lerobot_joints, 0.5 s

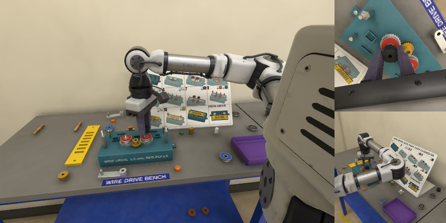R joints 29 96 -79 118 -79 97 -150, 604 211 104, 0 -1 -100, -87 50 0, 26. Torso joints 606. Base. Camera 143 184 412, 88 -9 -47, -11 -99 -1
{"j1.pos": 29.3, "j2.pos": 96.3, "j3.pos": -79.4, "j4.pos": 118.0, "j5.pos": -79.4, "j6.pos": 96.7, "j7.pos": -150.1, "grip.pos": 24, "t1.pos": 605.5, "forward.pos": 0.0, "left.pos": 0.0, "turn_left.pos": 0.0}

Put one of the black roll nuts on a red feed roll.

{"j1.pos": 29.6, "j2.pos": 95.1, "j3.pos": -81.2, "j4.pos": 118.8, "j5.pos": -81.5, "j6.pos": 95.4, "j7.pos": -150.0, "grip.pos": 0, "t1.pos": 605.5, "forward.pos": 0.0, "left.pos": -0.1, "turn_left.pos": 0.0}
